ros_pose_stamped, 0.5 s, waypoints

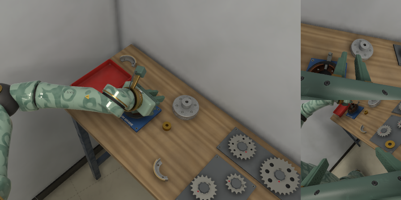R 392 -57 1081, 16 77 -62, 87 -41 -29, 110. L 646 361 931, 79 6 -61, 8 -100 1, 19. Camera 279 -40 1673, 37 44 -82, 79 -61 3
right_pose: {position: {x: 0.3916, y: -0.0572, z: 1.0807}, orientation: {x: -0.790, y: -0.428, z: -0.281, w: 0.336}}
right_gripper: {position: 0.1100}
left_pose: {position: {x: 0.6455, y: 0.3615, z: 0.9308}, orientation: {x: -0.896, y: -0.037, z: -0.442, w: 0.015}}
left_gripper: {position: 0.0194}

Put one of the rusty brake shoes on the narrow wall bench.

right_pose: {position: {x: 0.3915, y: -0.0572, z: 1.0807}, orientation: {x: -0.790, y: -0.429, z: -0.281, w: 0.336}}
left_pose: {position: {x: 0.6052, y: 0.3803, z: 0.9337}, orientation: {x: -0.898, y: -0.066, z: -0.434, w: 0.028}}
